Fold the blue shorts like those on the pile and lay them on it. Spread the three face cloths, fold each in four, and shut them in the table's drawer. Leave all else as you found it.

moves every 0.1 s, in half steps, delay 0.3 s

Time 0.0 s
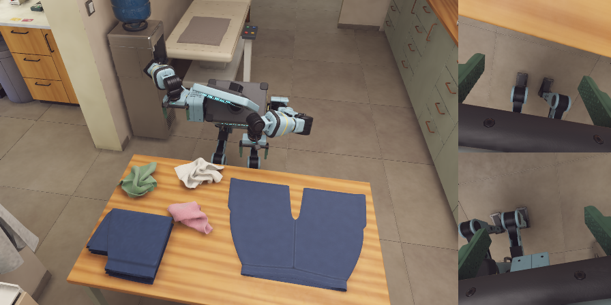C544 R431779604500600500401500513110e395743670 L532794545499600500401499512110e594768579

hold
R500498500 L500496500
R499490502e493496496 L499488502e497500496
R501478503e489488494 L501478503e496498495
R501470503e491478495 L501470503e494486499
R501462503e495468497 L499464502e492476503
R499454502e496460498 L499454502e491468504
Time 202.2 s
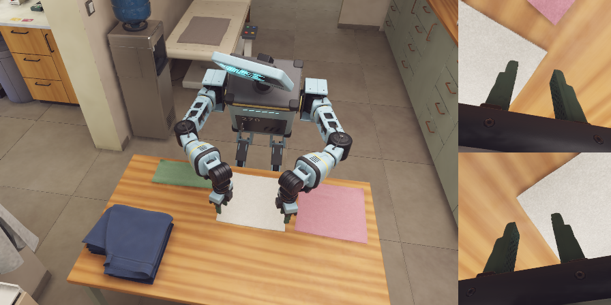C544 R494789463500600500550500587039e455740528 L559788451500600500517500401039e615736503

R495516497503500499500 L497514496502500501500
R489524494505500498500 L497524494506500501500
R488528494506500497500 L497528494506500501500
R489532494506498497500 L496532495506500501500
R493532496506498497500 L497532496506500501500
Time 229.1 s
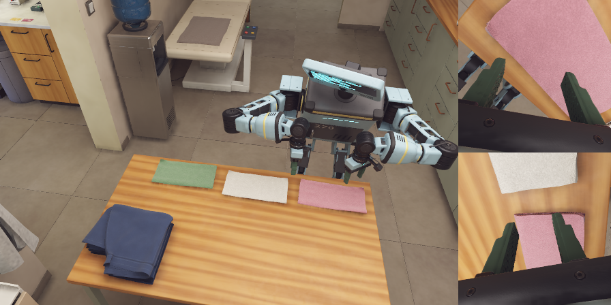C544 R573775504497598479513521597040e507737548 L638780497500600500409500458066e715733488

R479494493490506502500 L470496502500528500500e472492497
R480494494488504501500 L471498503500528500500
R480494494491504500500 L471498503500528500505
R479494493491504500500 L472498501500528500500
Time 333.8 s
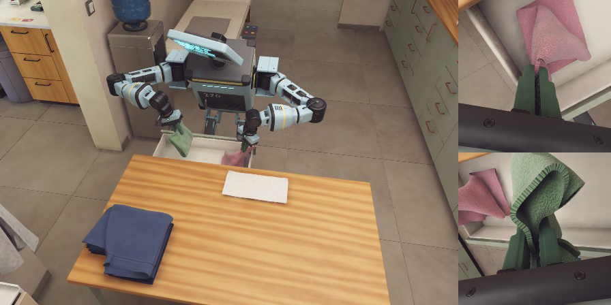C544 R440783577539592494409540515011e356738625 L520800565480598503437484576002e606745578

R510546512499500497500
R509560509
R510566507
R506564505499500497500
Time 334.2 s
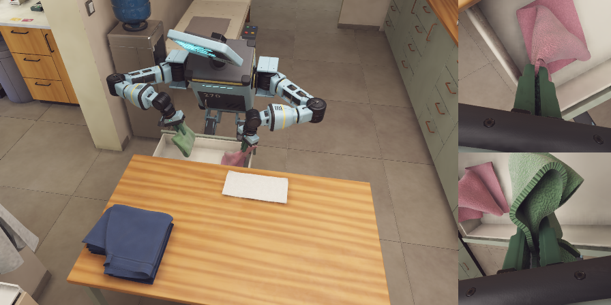C544 R442788581540591493410541515011e355739626 L520800565480598503437484576002e606745578

R503562504e501522503
R495560502
R489558503
R482554504
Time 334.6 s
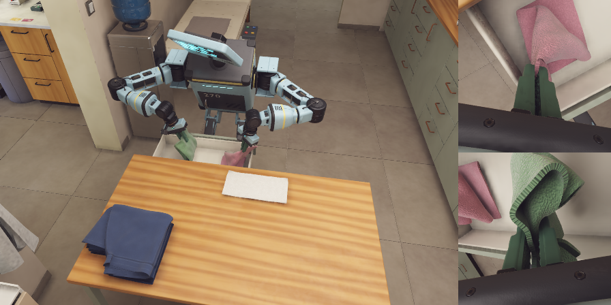C544 R444802582541591493410542515011e355746626 L520800565480598503437484576002e606745578

R476548503500502500500
R463540506502502505500
R453534507502500510500
R449530507503500513500
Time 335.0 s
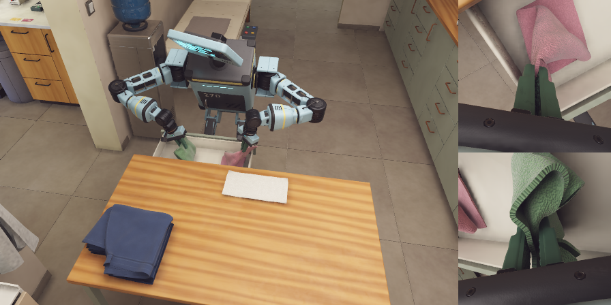C544 R441815583541591493410542515011e355751628 L520800565480598503437484576002e606745578

R448530509503500515500
R448528509503500520500
R453526507504502522500e501494498
R469528504503502524500
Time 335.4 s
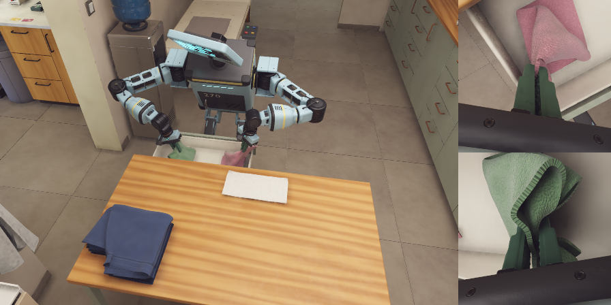C544 R431822585534594494407535515011e353752633 L520800565480598503437484576002e606745578

R486532502503500524500
R496530500503500520500
R500522500503500513500
R502512501503500508500
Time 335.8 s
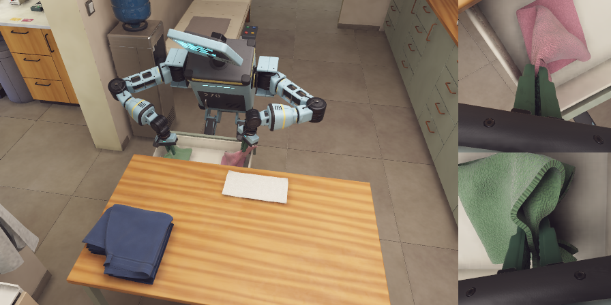C544 R422829586519598497403519516010e352752633 L520800565480598503437484576002e606744578

hold
R498500499500500504500
hold
hold
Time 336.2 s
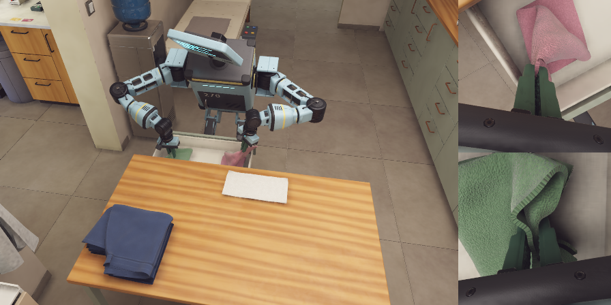C544 R422833586511599499402511517010e355754628 L519800565480598503437484576002e606745578

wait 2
R497502501501500503504
R495502502499500502510
R490502502501500503503
R490500502501500503503
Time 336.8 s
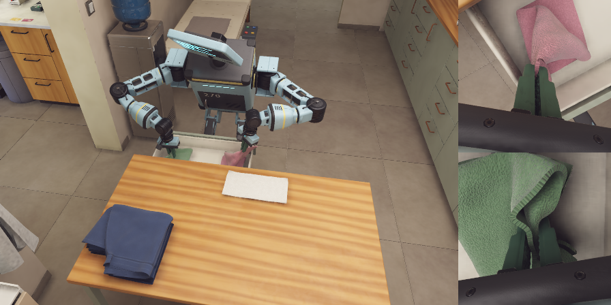C544 R422832586510599498402510517010e355754628 L520800565480598503437484576002e606744578

R490500502501500503500
R490500502500500504510
R490500502500500504500
R492500503501500503509
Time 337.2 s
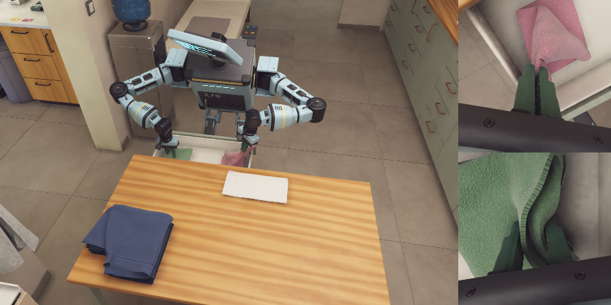C544 R420833586509600498402509517024e355754628 L520800565480598503437484576002e606744578

R493500501503500504500
R496500500501500503509
R497500501500500504500
R497496501
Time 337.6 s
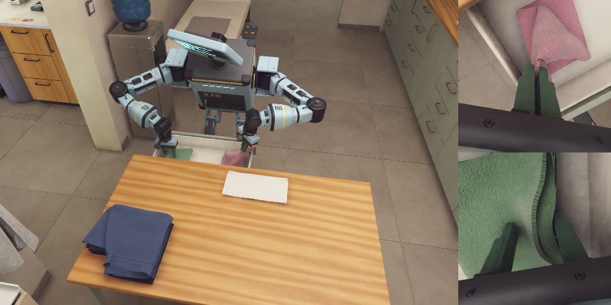C544 R418833587506600499402506517043e354754629 L520800565480598503437484576002e606744578

R498478499
R500460500
R502446501
R502440501502500501503e495472502
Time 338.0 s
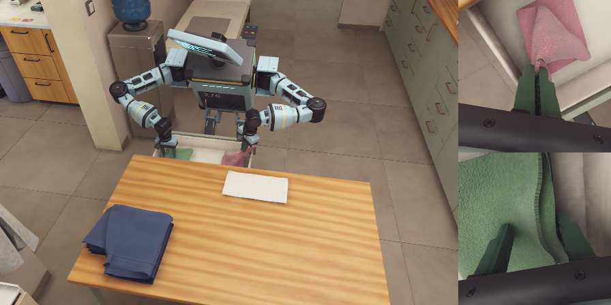C544 R417832587504600499401504517052e355753628 L520800565480598503437484576002e606745578

R503444504504500500500e496468498
R506448505506500497500
R510450507508498497500
R513450509508498497504
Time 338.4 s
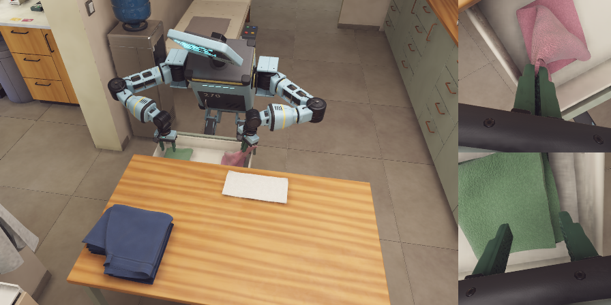C544 R418820587504600500401503517055e354749629 L520800565480598503437484576002e606745578

R519450512508500497500
R520452513508500497500
R518462509505500498500
R514474507504500497500
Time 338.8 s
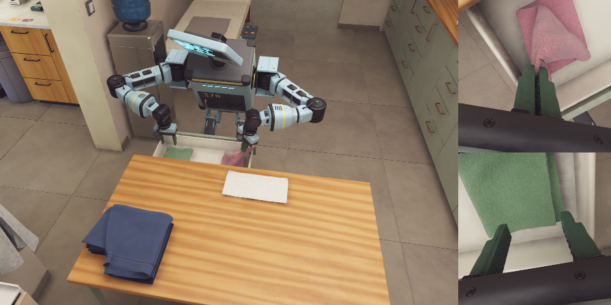C544 R420808589506600506401505516059e354744629 L520800565480598503437484576002e606745578

R508488506503500499500
hold
R500500500
hold
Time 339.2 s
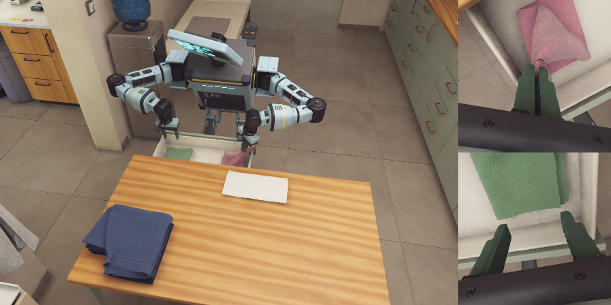C544 R423801591507599509402505517059e354741627 L520800565480598503437484576002e606745578

R501500498500500500503
R514500494 L503500499
R529502488498500499504 L506498497501500503500
R546504481496500500500 L508498493503498504500
R558504476494500499500e535500446 L511498492503498504500
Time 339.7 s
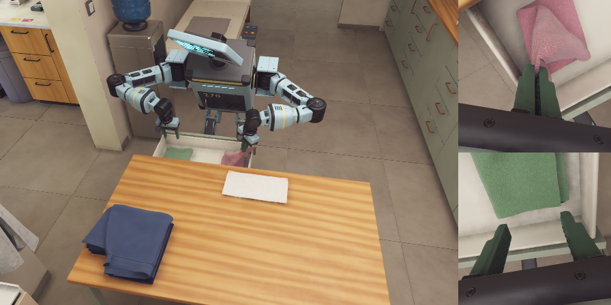C544 R424801591507599509402505517062e355741626 L520800565480598503437484576002e606745578

R563508474492500498500e537500445 L511498492500498504500
R561510478494502499504e538502448 L511498492500496504500
R560510479494502499500e542506450 L510500494503496504500
R561512478494500499500e540508453 L511500492503498504500
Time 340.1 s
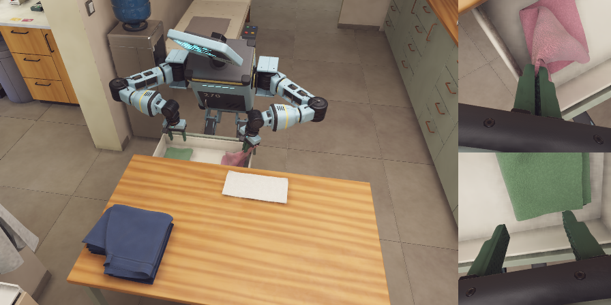C544 R435802586507600506402506516063e360741617 L522800564477597504436482575002e608745580

R561514478492500498500e546510454 L511500492502498505500
R559514481e547510457 L513500493502498505500
R558516483496500498500e548510459 L513498493503498504500
R557520482 L511498492503498504500
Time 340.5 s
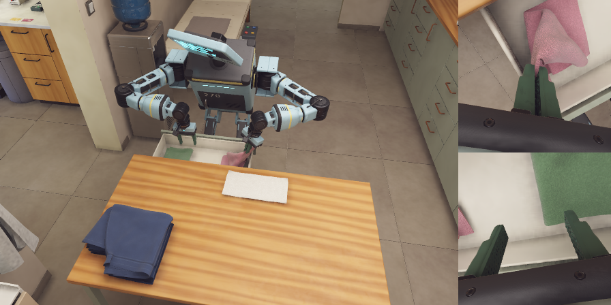C544 R448804581508600501402508517067e369742606 L524800562474597504435479573002e611745582

R556524484 L511500492502498505500
R557526485 L513502493502496505500
R557532486 L513502493
R554534487 L513502493501498503500
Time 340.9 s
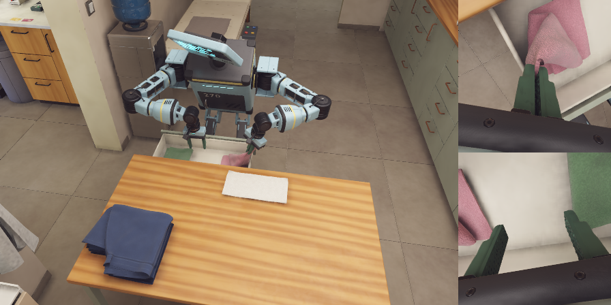C544 R460808578509600499402509517067e380745596 L526800561472596505434477571002e613745585

R552538486 L510502494502498505500
R549538487 L510502494502496505500
R541534490 L510502494
R531524493 L506502497501498503500
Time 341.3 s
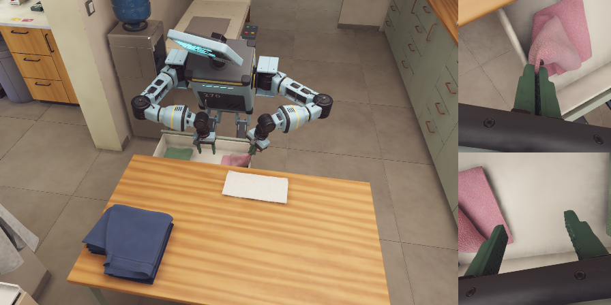C544 R473816574509600499402509516067e392750590 L529800559469595505433474570002e616745587

R515512497 L503500499
L502500501502500501500
L500500500
hold
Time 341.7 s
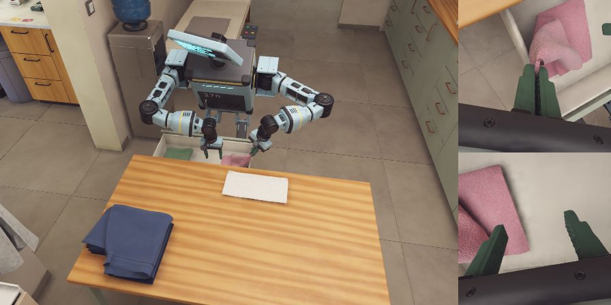C544 R481822572509600499402509516067e401755586 L531800558466594505432472568002e618746589

hold
hold
hold
R503506499
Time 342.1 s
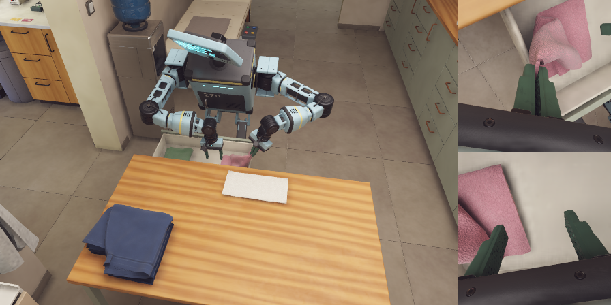C544 R482822572509600499402509516067e402755586 L531800558466594506432471568002e618746590

R508512497
R515520497500498500500
R518522496
R520522497500496500500
R522522496500496500497
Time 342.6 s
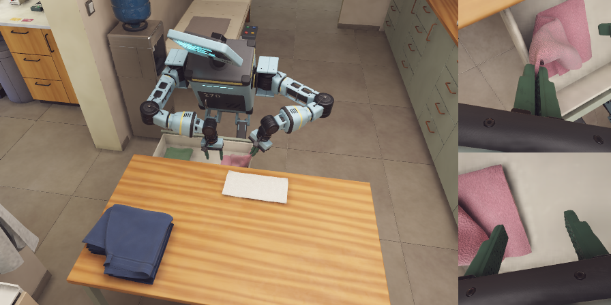C544 R482823572509600499402509516067e402756586 L531800558466594506433471568002e618746589

R524520497
R524518497500498500500
R527516496
R529514497500498500500
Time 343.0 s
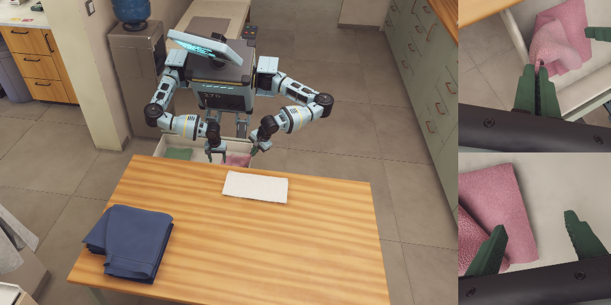C544 R487828571509600499401509514066e407759585 L531800558466594506433471568002e618746589

R526512498
R521512498
R513514497
R503516499
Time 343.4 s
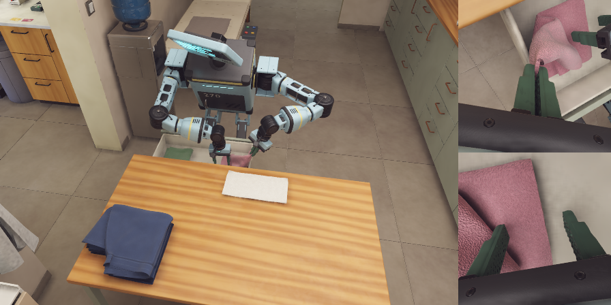C544 R493832570509600499401509513064e413761584 L531800558466594506433471568002e618746589

R500510500
hold
R500500500
hold
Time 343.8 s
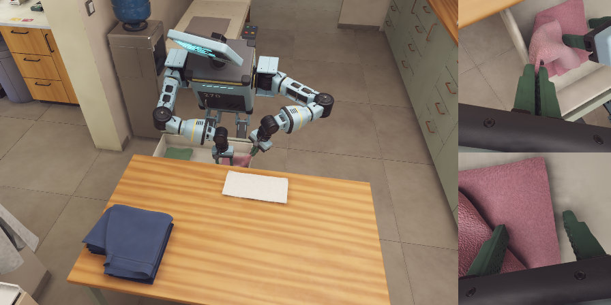C544 R495835570509600499401509512064e417763584 L531800558466594506433471568002e618746589

hold
R500502500
R500504500500500500495
R503504499
R504504500500500500492
R504502500499500497500
R504502500499500497496
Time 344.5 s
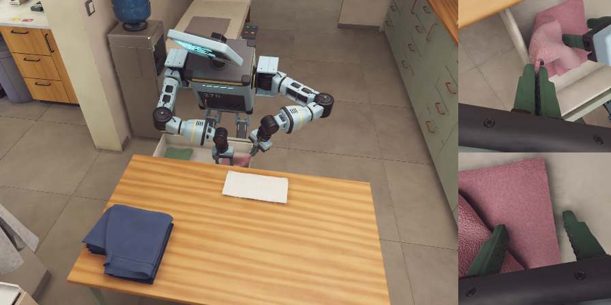C544 R496836570509600499401509512061e417763585 L531800558466594506433471568002e618746589

R505502498
R507502499501500498495
R507502499
R504504500499500497495
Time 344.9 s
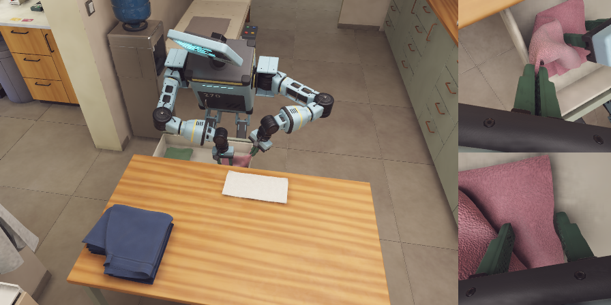C544 R496836570511599499401511512049e417764585 L531800558466594506433471568002e618746589

R507502499500500496500
R504502500500500496495
R505504498500500496500
R505504498500500496495
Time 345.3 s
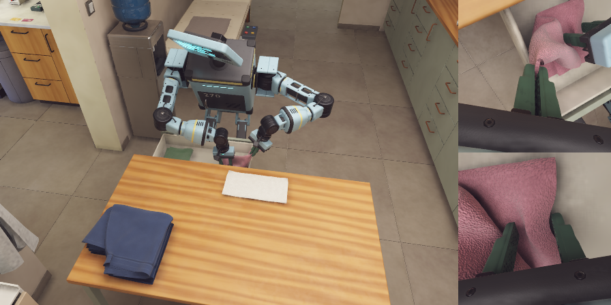C544 R498836570512599499402512512039e417764585 L531800558466594506433471568002e618746589

R507504499498500495500
R507502499499500497495
R509502500499500497500
R507502499500500500495
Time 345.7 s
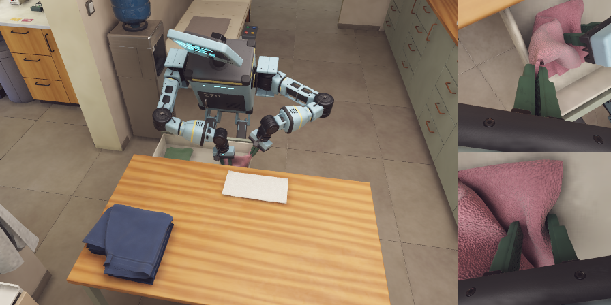C544 R499836570516599499402516512030e416765585 L531800558466594506433471568002e618746589

R505502498500500500500
R504502500500500500492
R507500499
R507502499500500500493
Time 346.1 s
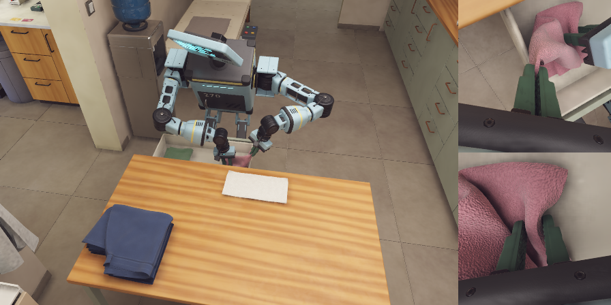C544 R500836569517598498402517512020e417765585 L531800558466594506433471568002e618746589

R507502499500500500493
R505504498500500500495
R505504498500500500495
R501506498500500500495
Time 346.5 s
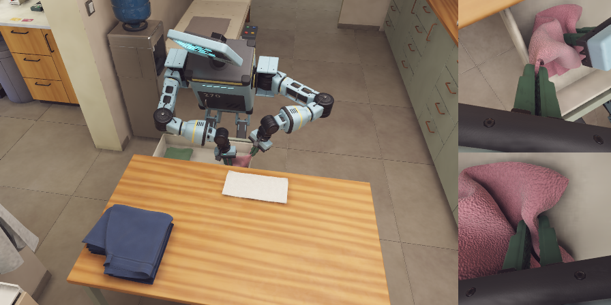C544 R502835569518598498402518512010e418765585 L531800558466594506433471568002e618746589

hold
hold
hold
R494496499
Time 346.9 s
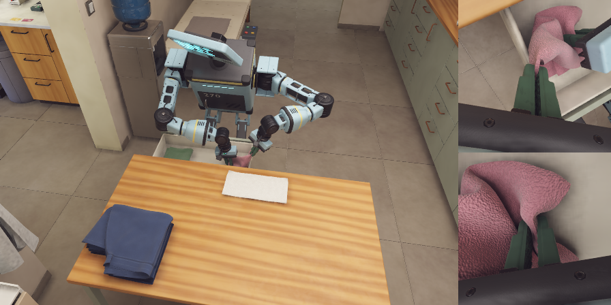C544 R503835569518598498402518512008e418765585 L531800558466594506433471568002e618746590

R489482499
R484466501
R481450502 L500500500500500500510
R479444502 L500500500500500500504
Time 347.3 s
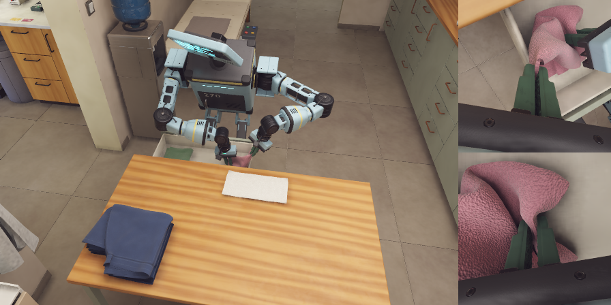C544 R502834569518598498402518512007e418765585 L531800558466594506433471568002e618746589

R479444502e477464497 L499500502
R478446504e474462498 L498500504500498500497
R478446504501500498500 L498500504500498500510
R476448503 L497500505
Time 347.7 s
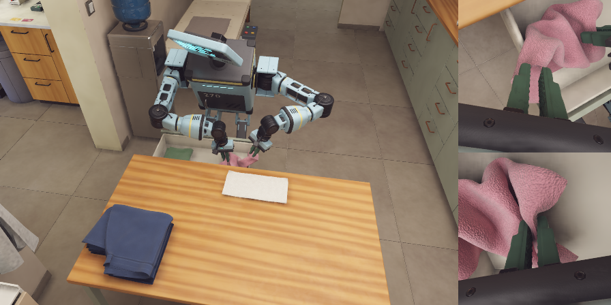C544 R497823570518598498402518512007e413760584 L531800558466594506433471568004e618746589

R476448503 L495500506501498498506
R476446503499500497500 L495500506
R476448503 L495500506502498501505
R476446503 L495500506
